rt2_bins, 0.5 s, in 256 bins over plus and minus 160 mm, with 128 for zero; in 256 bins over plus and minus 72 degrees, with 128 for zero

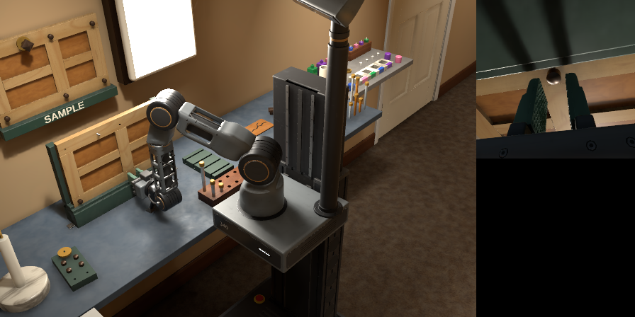R 224 -465 915, 1 -100 0, 100 1 1, 25. Base. Camera 959 883 1964, -56 -61 -56, -71 70 -5

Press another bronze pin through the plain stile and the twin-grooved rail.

0 128 128 128 129 128 128 250 128 128 128
